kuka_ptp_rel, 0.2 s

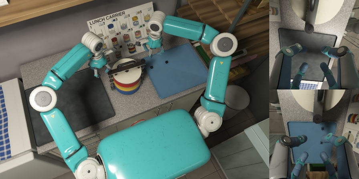R joints 125 58 -104 88 127 -87 91, 470 -209 280, 1 1 -100, 72 -69 0, 43, tips 0 -29 123, 28 0 123, 0 28 123, -28 0 123. L joints 115 40 -81 78 -62 96 -62, 465 80 280, -1 0 -100, -59 -81 0, 43, tips 0 28 123, 29 0 123, 0 -29 123, -28 0 123. Torso joints 467. Base. Camera -93 126 1156, 40 -17 -90, -38 -93 0

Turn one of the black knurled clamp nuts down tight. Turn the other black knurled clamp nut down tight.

R: PTP_REL {A1 -0.37, A2 6.61, A3 0.22, A4 3.40, A5 -1.60, A6 -1.58, A7 -9.39}
R: GRIP(43.9)
R: SET_middle({middle_x 0.0, middle_y 1.0, middle_z 0.4})
L: PTP_REL {A1 -0.17, A2 7.42, A3 -0.48, A4 7.47, A5 0.96, A6 -0.54, A7 6.70}
L: GRIP(42.8)
